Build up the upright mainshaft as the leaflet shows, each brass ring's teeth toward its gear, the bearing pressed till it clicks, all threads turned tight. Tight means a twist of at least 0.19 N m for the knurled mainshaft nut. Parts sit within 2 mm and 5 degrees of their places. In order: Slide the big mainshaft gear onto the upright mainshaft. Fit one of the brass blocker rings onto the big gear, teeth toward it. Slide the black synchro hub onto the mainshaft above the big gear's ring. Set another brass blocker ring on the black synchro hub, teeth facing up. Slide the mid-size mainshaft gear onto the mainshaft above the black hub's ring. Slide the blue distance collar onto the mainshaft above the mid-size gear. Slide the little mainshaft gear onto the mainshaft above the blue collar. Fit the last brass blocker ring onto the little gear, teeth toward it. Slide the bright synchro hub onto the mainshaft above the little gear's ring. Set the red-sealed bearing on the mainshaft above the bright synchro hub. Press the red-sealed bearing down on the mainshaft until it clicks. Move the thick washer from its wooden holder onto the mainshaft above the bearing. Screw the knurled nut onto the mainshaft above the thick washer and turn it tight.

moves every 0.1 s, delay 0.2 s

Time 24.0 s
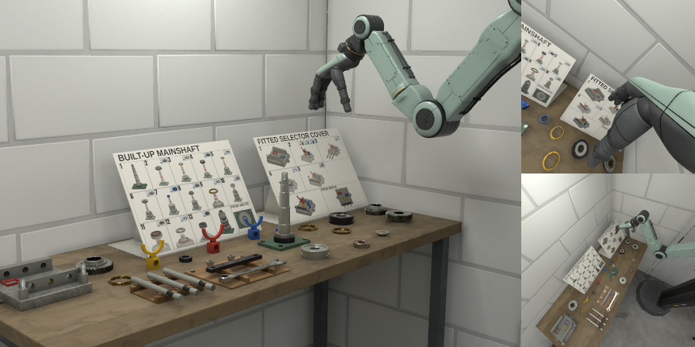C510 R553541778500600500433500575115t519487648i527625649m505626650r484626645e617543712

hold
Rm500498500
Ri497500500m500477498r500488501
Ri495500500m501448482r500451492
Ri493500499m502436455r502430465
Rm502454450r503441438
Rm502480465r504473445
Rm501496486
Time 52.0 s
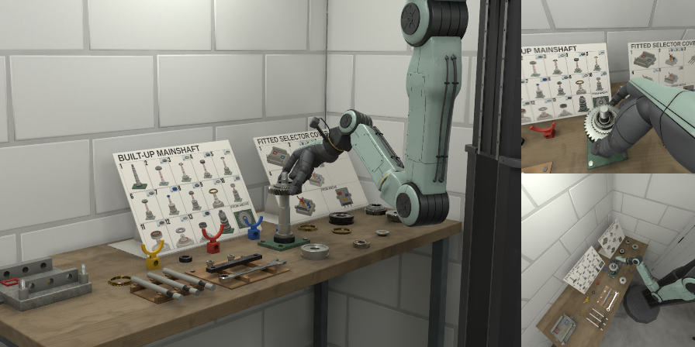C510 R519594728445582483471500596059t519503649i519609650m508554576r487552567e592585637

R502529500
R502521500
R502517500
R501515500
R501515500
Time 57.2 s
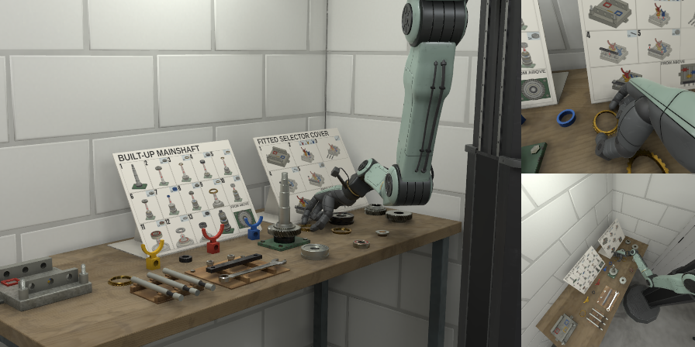C510 R538633770445582483471500596034t521520635i521593636m508553589r487548579e590580667

Rt500502502i500497501
Rt499506502i501492501m500500497r500501497
R499498499t499510500i501487499m500500496r500500496
R498493496t500512498
R497484493i502488496m500500496r500500497
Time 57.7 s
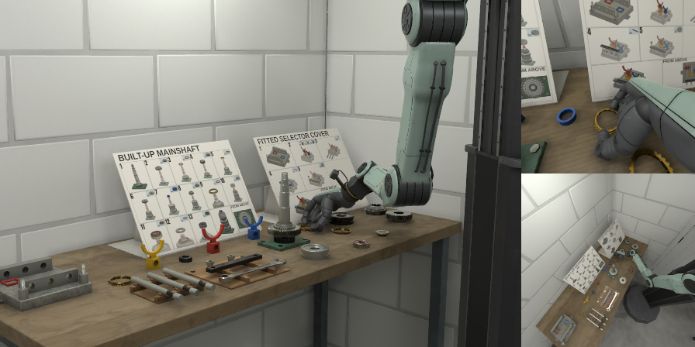C510 R537633770445582484471500596033t522521633i521592634m508553589r487549579e590580667

R495470488m500500496r500500497
R493457483m500500496r500500497
R491448480m500500496r500500497
R489442478t500513496m500500496r500501497
R488440475
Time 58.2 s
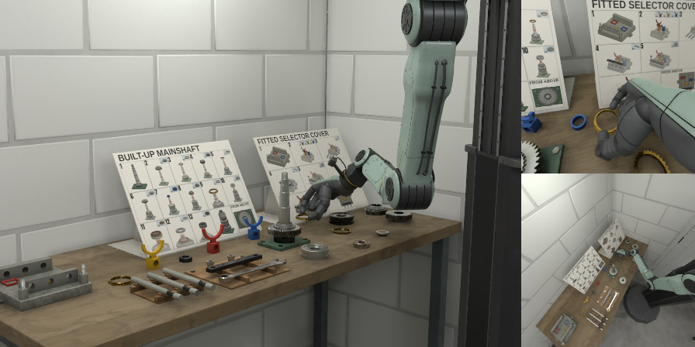C510 R535621765445582484471499596032t521520634i522591634m508553582r487549573e590581661

R487440472m500501497r500501497
R485444466
R482449460
R479464455r499502499
R479481453
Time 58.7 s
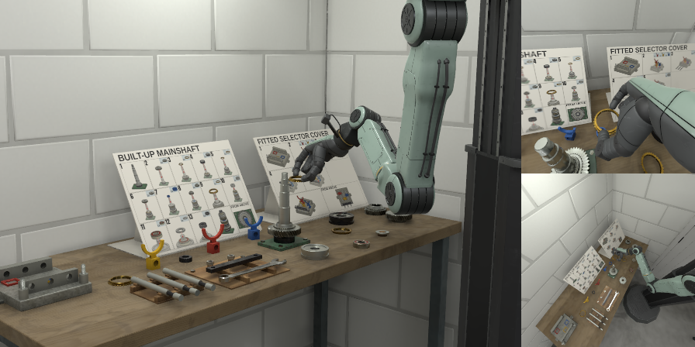C510 R528589750445582485472499596033t521521633i522592634m508554577r487550569e589583656

R482493460
R487500471
R494502486
R498501496
hold
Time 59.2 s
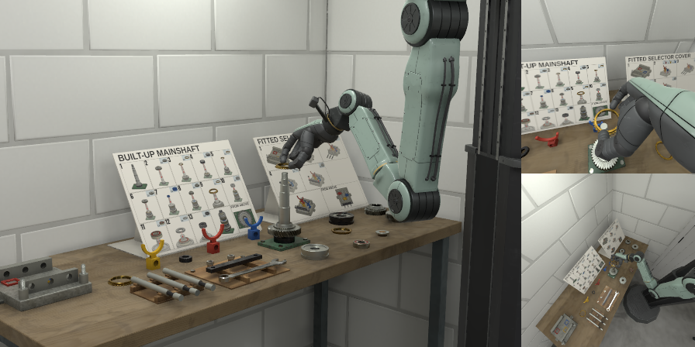C510 R518579727445582484471499596033t521521633i522592634m508554576r486552568e589584644

hold
R500509501
R500520501
R500530500
R500537500500500500500
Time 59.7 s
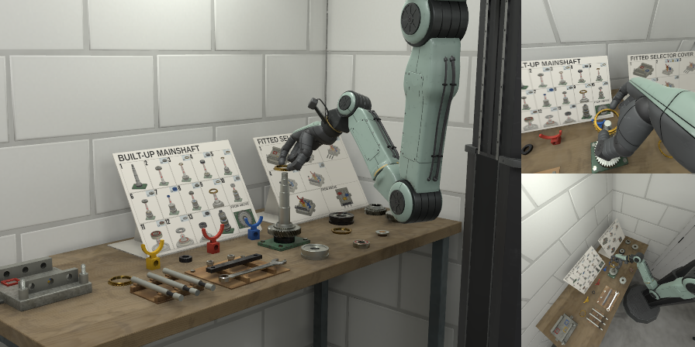C510 R518581727445582484471500596033t521521633i522592634m508554576r486552568e590584643

R501540500
R501540500
R500541500
R500540500
R500532500
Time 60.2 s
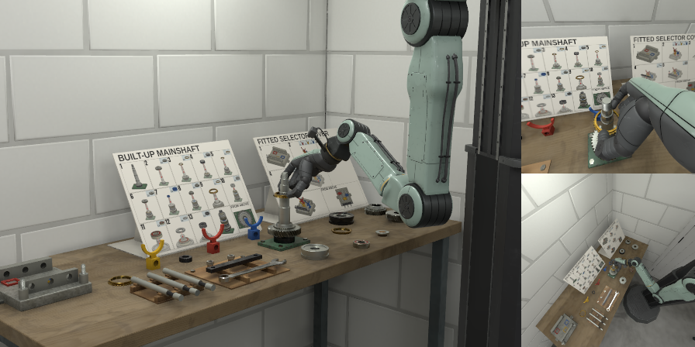C510 R518601727445582483471500596033t521521633i522592634m508554576r486552568e593585635

R501525499
R501520499
R500515500t502513497i501488497m500500499
R500508500
hold
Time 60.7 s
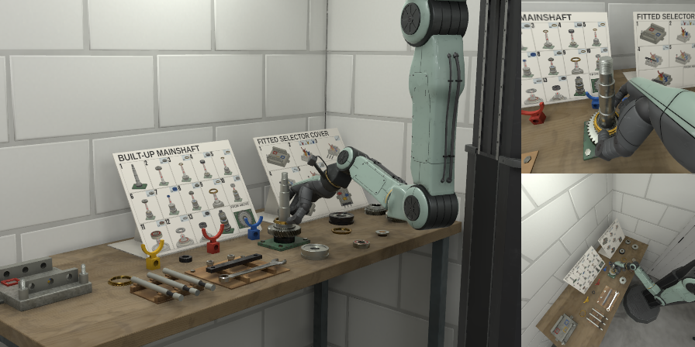C510 R518619727445582483471500596033t521521633i522592634m508554576r486552568e595585631

hold
Rt500510498i501491498
Rt500503499i500497499
Rt500500501i500500501
Rt500499502i500501502
R502498501t499498503i500501503
R505496502t499498503i499502503
R506495503t499496506i499503506m500499502r500499502
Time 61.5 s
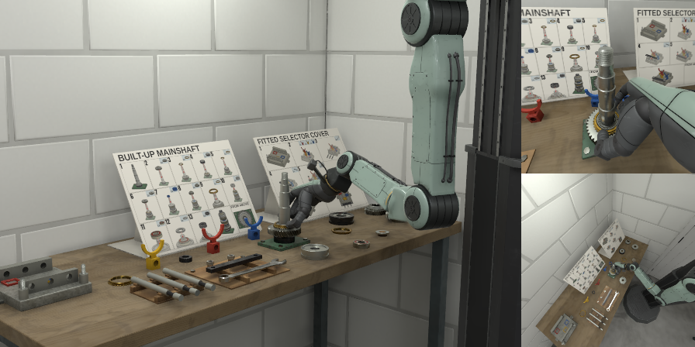C510 R518620727445582483471500596033t522520634i521592635m508554575r486552568e595585630

R507495503t499494509i499506510m500499507r500498506
R511491506t499493510i500505510m500499510r501497508
R518488511t499491507i500509507m500499509r501498508
R528485520500499500500t502490504i500511503m500500507r500499506
R536484530500498500500t501489501i499512501
